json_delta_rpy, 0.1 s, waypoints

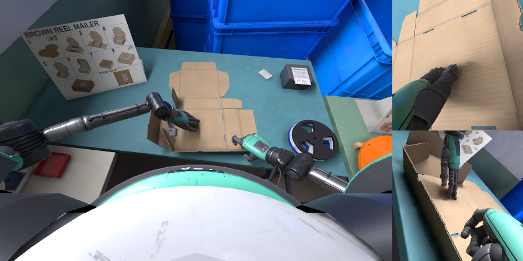R 262 -176 48, 19 19 -96, 72 64 27, 30, tips 16 16 107, 16 78 108, 6 44 74, -10 40 66, -22 39 60. L 361 86 18, -12 28 -95, -44 84 30, 32, tips 55 -104 74, 27 -143 97, 4 -159 95, -18 -145 98, -40 -123 85. Base. Head 0 63. Camera 65 1 627, 44 0 -90, 0 -100 0

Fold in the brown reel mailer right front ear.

{"right": {"position": {"x": 62.6, "y": 14.0, "z": 3.9}, "rotation": {"roll": 0.0, "pitch": 0.0, "yaw": 8.9}, "thumb": {"thumb_x": -0.1, "thumb_y": -0.3, "thumb_z": 0.3}, "index": {"index_x": 0.0, "index_y": 0.1, "index_z": 0.0}, "middle": {"middle_x": 0.0, "middle_y": 0.1, "middle_z": -0.2}, "ring": {"ring_x": 0.0, "ring_y": -0.4, "ring_z": 0.0}, "little": {"little_x": 0.0, "little_y": -0.3, "little_z": -0.3}}, "left": {"position": {"x": -4.1, "y": 6.5, "z": -13.9}, "rotation": {"roll": 5.3, "pitch": 4.0, "yaw": 0.1}, "grip": 0.18, "thumb": {"thumb_x": -0.2, "thumb_y": -0.4, "thumb_z": 0.1}, "index": {"index_x": -0.3, "index_y": 1.0, "index_z": 1.3}, "middle": {"middle_x": 1.1, "middle_y": 20.9, "middle_z": 21.6}, "ring": {"ring_x": 0.2, "ring_y": 1.5, "ring_z": 1.0}}, "base": {"forward": 0.0, "left": -0.2, "turn_left": -0.1}, "head": {"pan": 0.0, "tilt": -0.2}}
